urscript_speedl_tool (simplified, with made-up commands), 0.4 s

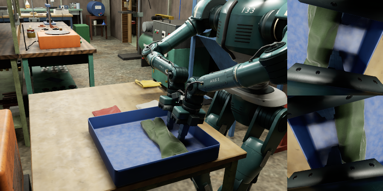R 113 496 919, -12 98 -14, -90 -17 -39, 0. L 145 496 827, -20 98 1, 91 19 37, 0. Base. Camera 518, 1 37 93, 100 -2 0

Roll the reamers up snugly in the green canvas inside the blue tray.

right: speedl(in_tool([-0.001, 0.045, 0.008, 0.00, 0.00, 0.00]), a=5)
right: rq_move(253)
left: speedl(in_tool([-0.003, -0.039, 0.008, 0.00, 0.00, 0.00]), a=5)
left: rq_move(255)
set_base([0.000, 0.000, 0.000])
